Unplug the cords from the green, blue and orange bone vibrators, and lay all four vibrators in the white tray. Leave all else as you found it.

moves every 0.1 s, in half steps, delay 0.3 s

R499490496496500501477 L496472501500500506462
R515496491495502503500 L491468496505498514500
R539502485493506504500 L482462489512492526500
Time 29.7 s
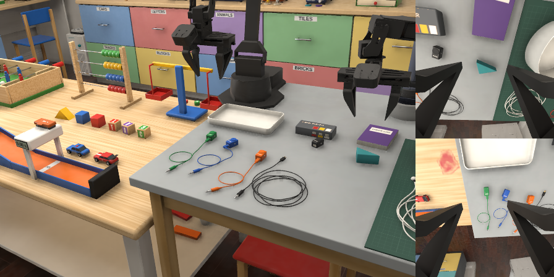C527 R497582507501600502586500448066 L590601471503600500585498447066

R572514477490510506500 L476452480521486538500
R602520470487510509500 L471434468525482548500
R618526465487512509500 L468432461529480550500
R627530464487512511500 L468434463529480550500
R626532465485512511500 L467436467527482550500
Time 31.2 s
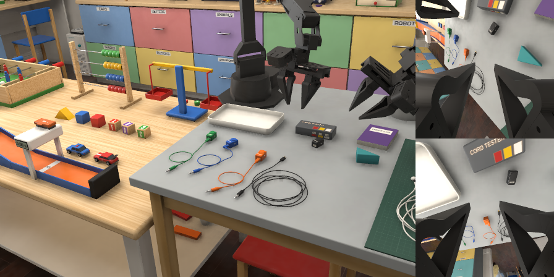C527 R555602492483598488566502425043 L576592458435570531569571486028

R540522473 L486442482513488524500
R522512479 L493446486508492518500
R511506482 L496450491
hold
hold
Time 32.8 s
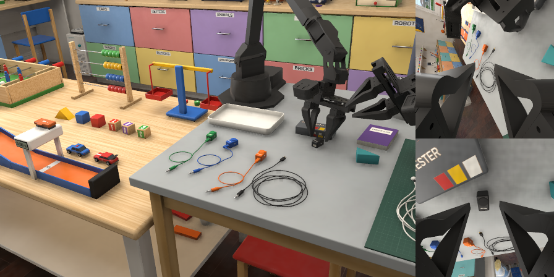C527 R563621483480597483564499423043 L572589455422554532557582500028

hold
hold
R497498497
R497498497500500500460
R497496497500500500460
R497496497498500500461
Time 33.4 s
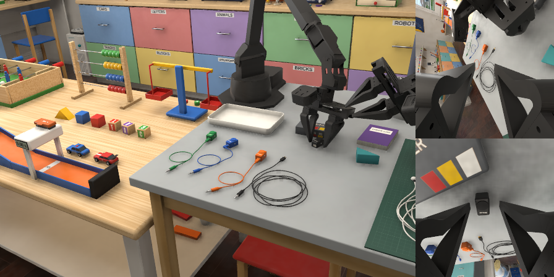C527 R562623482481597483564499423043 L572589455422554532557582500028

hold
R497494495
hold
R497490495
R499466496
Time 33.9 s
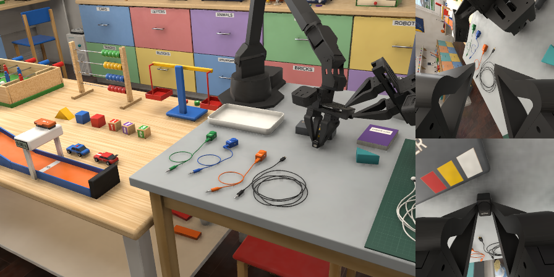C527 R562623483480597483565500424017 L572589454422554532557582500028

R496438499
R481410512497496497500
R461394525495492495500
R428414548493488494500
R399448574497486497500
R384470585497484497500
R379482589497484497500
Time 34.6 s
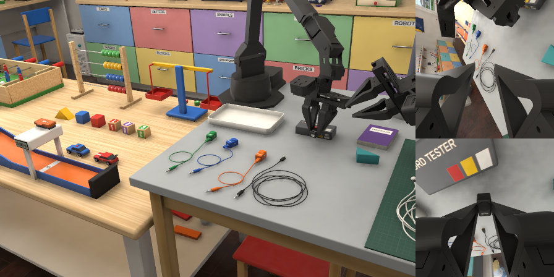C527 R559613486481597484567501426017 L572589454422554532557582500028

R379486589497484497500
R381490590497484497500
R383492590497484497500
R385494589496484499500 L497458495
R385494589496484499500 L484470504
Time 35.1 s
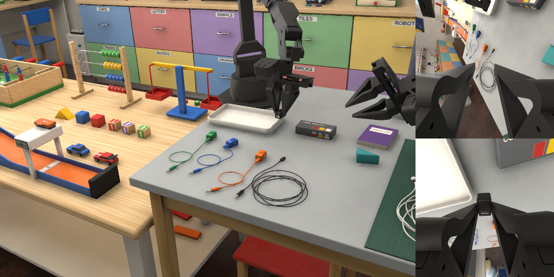C527 R536609503484597482576500436017 L572589454422554532557582500028

R389496590498486500500 L469484515500500508500
R400504578499490498500 L455498524
R418514566499494498500 L451508533500504506500
R446522542496496499500 L455502530
R472526522 L466494522
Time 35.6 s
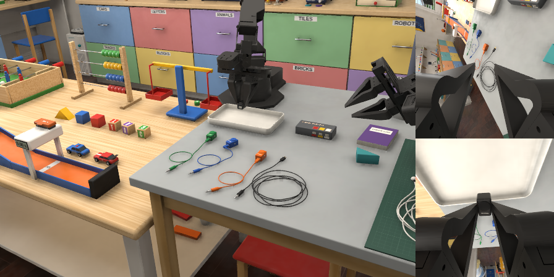C527 R513608521487597480585500448017 L571589454422554531557582501028

R488522505 L474486512
R496518499498500500500 L480480507500500506500
hold
hold
L490470508
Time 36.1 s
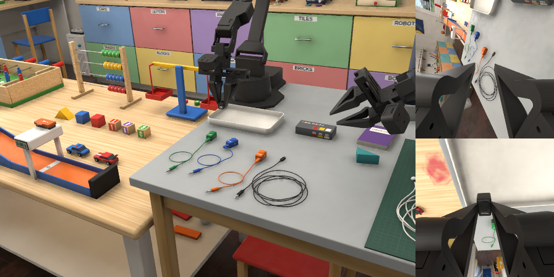C527 R504613528489597479587499450017 L565595458422554532557582500028

hold
R498502500
R500518500
R503536503502500500500
R505540503
R508536502
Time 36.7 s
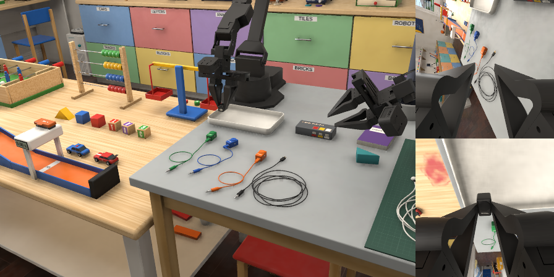C527 R505615528489597479587499450017 L564596458422554532557582500028

R506524500
R505516497
hold
R501504496
R500502498
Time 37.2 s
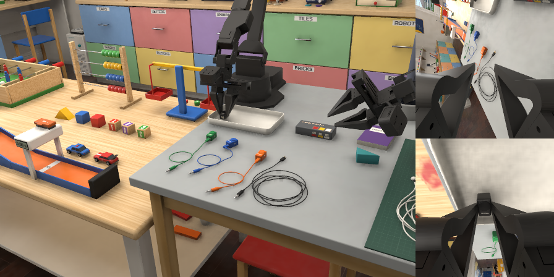C527 R505621529489597481587500450017 L564596458422554532557582500028

hold
R500500498501500502513
hold
hold
hold
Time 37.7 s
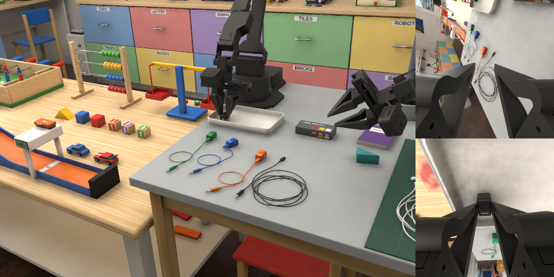C527 R506622529489597481586500450022 L564596458422554532557582500028

R499494496498500500500
R500472494
R499444487496500499500
R502414466493500502500
R511402441491500504500
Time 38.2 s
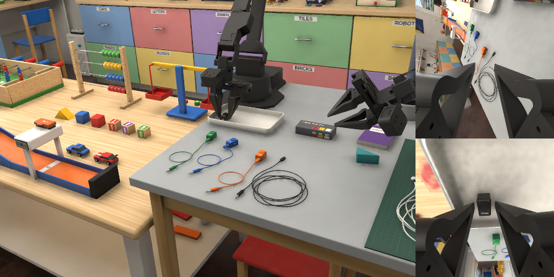C527 R506622530489598482586500450030 L564596458422554532557582500028

R527418408491500504500
R542442381491500504500
R549466362
R551480352
R550482350493500502500
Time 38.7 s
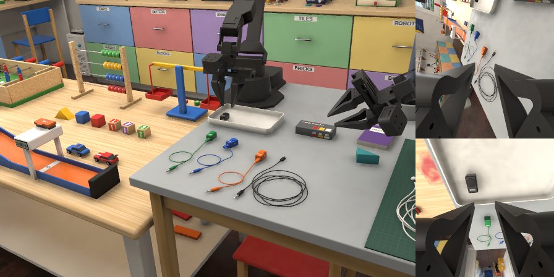C527 R509608520488597480585499448030 L564596458422554532557582500028

R550482350493500504500
R554478351493500504500
R557478353493500502500
R551484369493500502500
R540494390
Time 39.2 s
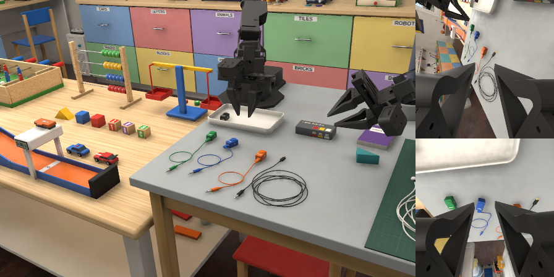C527 R519607493487597479585500447030 L564596458422554532557582500028

R524504419
R512508445
R505506464
R502500474
hold
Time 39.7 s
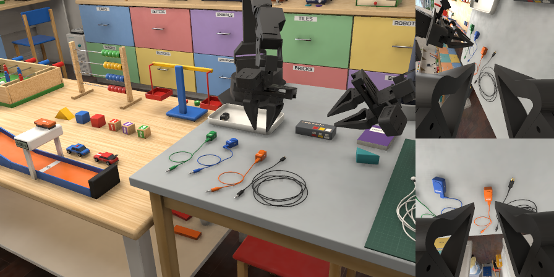C527 R526608475486597479585501447030 L564596459422554532557582500028

R502490482
R502486484494502500500
hold
hold
R499508487494500499513
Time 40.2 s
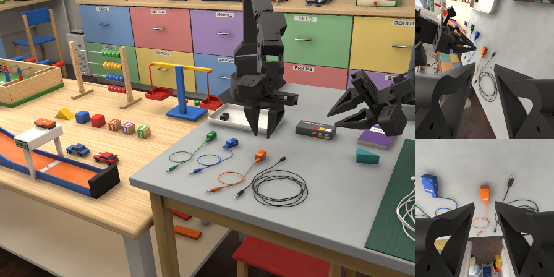C527 R526610473486597479585501447030 L564596459422554532557582500028

R495532488496500499500
R490550489
R487556495
R487546493498504500500
R489534493
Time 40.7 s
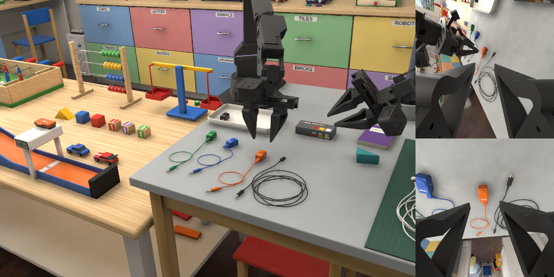C527 R526614472486596478585500447043 L564596459422554532557582500028

R492520492
R491510494
R493504494
hold
hold
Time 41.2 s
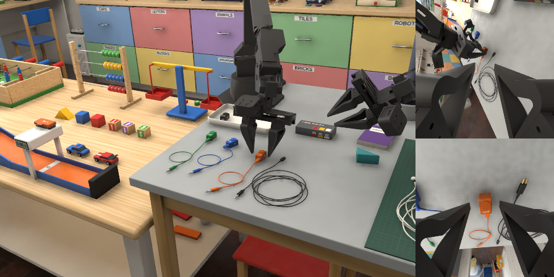C527 R525622471486597478584500446043 L564596459422554532557582500028

hold
R495494497498502500460
R495494497498502500460
R495494497498502500460
hold
hold
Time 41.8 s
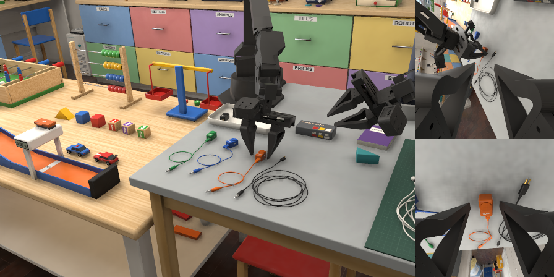C527 R525623471486597478584500446036 L564596459422554532557582500028

hold
R497490495498500500500
R499468496496494493500
R501442494494486484500
R510422492490478475500
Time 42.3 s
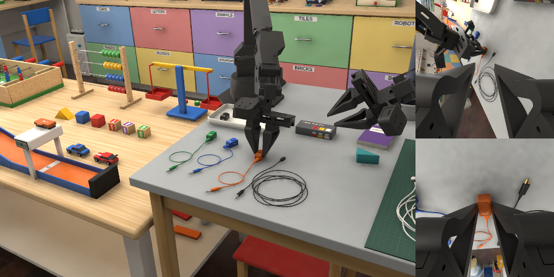C527 R525623471486597478584500446017 L564595459422554532557582500028

R518410486485476469500
R531418483482474465500
R544428482481474462500
R549442483481472462500
R553450484481474462500
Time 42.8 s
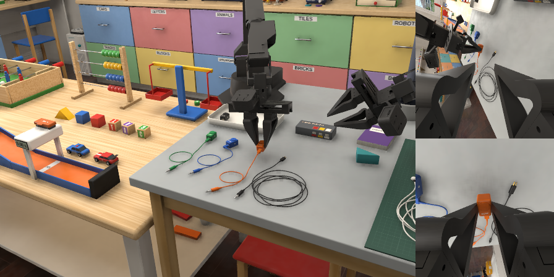C527 R527616472501597477590489458017 L564595459422554532557582500028

R557456485481474462500
R558460490483474463500 L490472506
R558464492484474463500 L479480511
R554470497486474466500 L465492518
R544478497489480470500 L455496522
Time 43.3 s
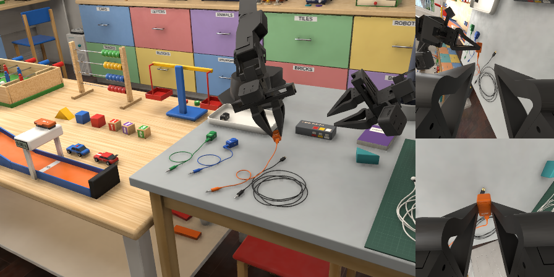C527 R539609471534590472590461482017 L564595459422554532557582500028

R532482496491484477500 L455496524500502506500
R521486497494490484500 L462490521
R513488497497494489500 L469484515
L477478511
L483474510
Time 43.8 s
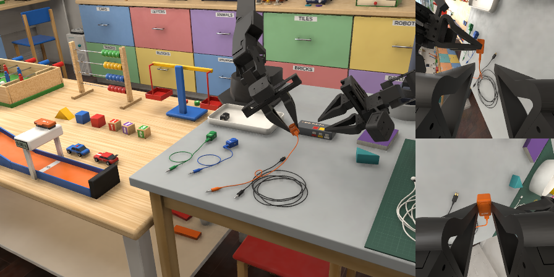C527 R548606471553580474583444499017 L559600461423554533557582500028

hold
hold
hold
L490468508
L486470507
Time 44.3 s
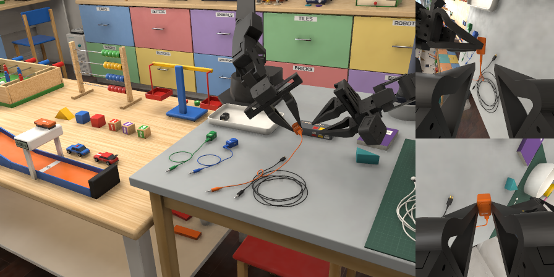C527 R549606472556579475582442500017 L557602462423554533557582500028

L471476507501502511500
L454482509501502513500
L448488512500502515500
L449488514501502513500
L457484516
L467478518
L473472516
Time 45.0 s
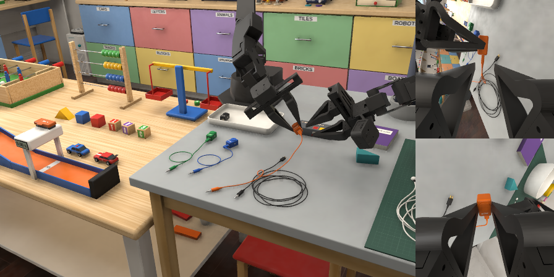C527 R549606472556579475582442500017 L552604462421552533555583500028

L480468514
L485468511
hold
hold
hold
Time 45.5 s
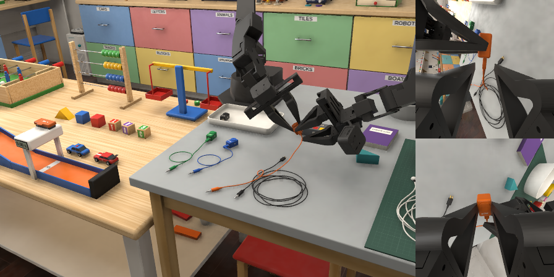C527 R549606472556579475582442500017 L547606464421551534554584500028

L492464506500502508472
hold
hold
L492466506500500506500
hold
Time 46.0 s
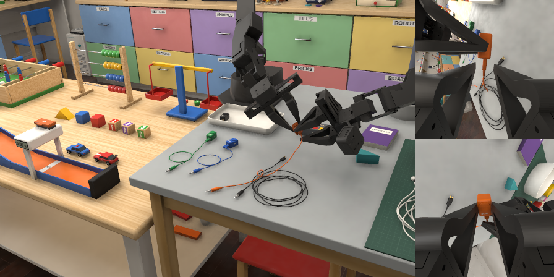C527 R549606472556579475582442500017 L547606464421551534554584500022

hold
L491466504
R497490505 L493466494
R496490517 L494466482
R496490532 L495466470
R494488542 L494464451
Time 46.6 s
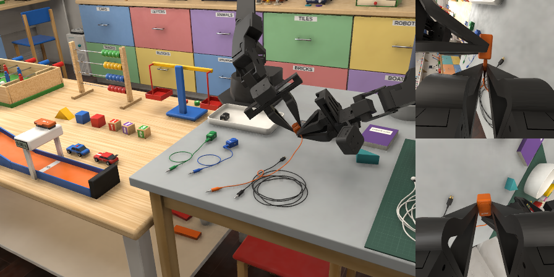C527 R549606472556579475582442500017 L547606464421551534554584500004

R490488547 L491464430
R489490551 L489464404
R488488549 L488464392
R493486546 L489464419
R496486542 L492464457
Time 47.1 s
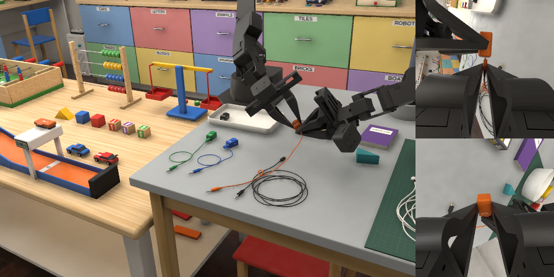C527 R549607479557579476581442500017 L548607465423551537554584498004

R495486538 L494466476
R496486532 L493466478
R497486522 L492466473
R497486512
hold
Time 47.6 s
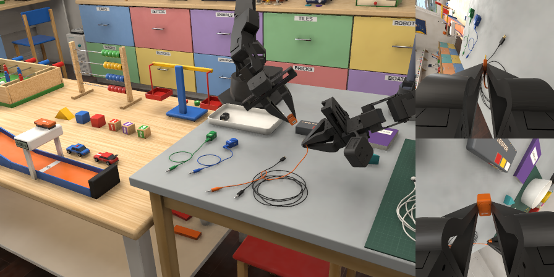C527 R548607488556579476581442500017 L547606452421551535555584500004

hold
hold
R477490517498510510500 L500466492498496500500
R456492536499518520500 L509468488497492489500
R437494554503526530500 L516468485495488480500
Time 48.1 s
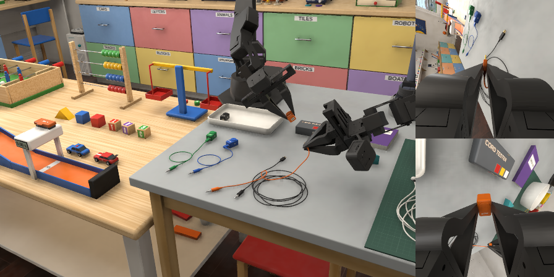C527 R548607491556579476581442499017 L548607449421551534555584500004

R426496564505530536500 L520458486491486477500
R423496569507532539500 L519444490491488479500
R420496573506532541500 L516432494488488481500
R420496575506532541500 L516432496490488483500
R420496575506530541500 L518436494488488481500
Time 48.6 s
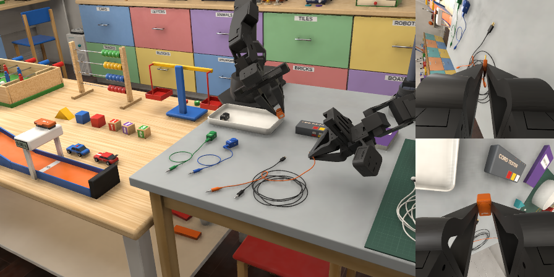C527 R540607500540588473588455485017 L552613446429565528569573505004

R420498573508530541500 L518442492490488481500
R421500571508530541500 L516450492490488483500
R426510566509528537500 L512460495493490488500
R434518560506524532500 L504472499493494494500
R451526541504516524500 L497478503
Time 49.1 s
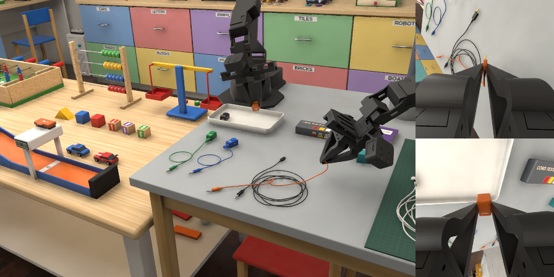C527 R525607515509596474591481463017 L558614444443580519582556509004

R469528523 L493482504
R484522508 L490482506
R491518502499504504500 L492484506
hold
hold
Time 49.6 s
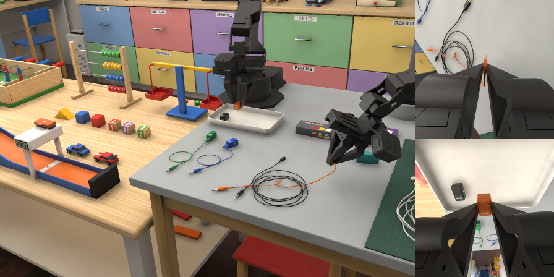C527 R515612524489597478587499451017 L560614443448585514586551510004

hold
hold
R501520496 L496498507
R501536496 L498516508
R501544494 L498524508501502502500
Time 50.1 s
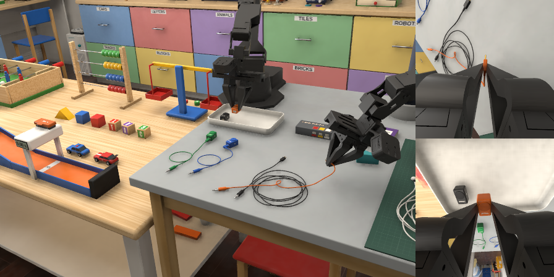C527 R514614524487597479586500450017 L560615443448584514585551511004

R501538496500498498500 L498522508
R501528496 L498510508
R501518496 L497500505
hold
R499504498
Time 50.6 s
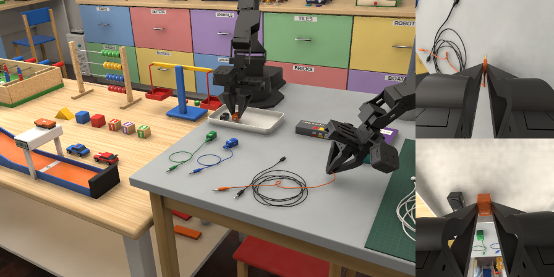C527 R514620524488597479587500450017 L560621443448584514586550511004

hold
hold
R498500500498500501513 L495482503499502504524
hold
hold
hold
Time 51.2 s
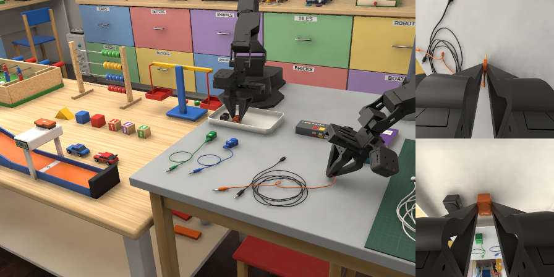C527 R514622524488597479587500450017 L561622443448584514586550511004

hold
L499486504
R499484496 L503472503
R500460494 L513446499499500504500
R499430481496502499500 L524410496498502508500
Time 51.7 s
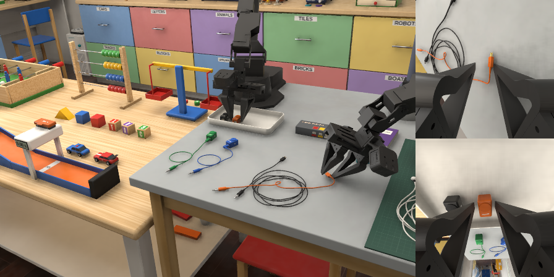C527 R514622524488597479587500450030 L560622443448584514585551511027

R497402454494506500500 L527368492499504514500
R494404424491516502500 L517340498501508529500
R492426391491530502500 L504344509504512542500
R491450370493538502500 L496368524506516551500
R492466360495542503500 L491392535507518553500
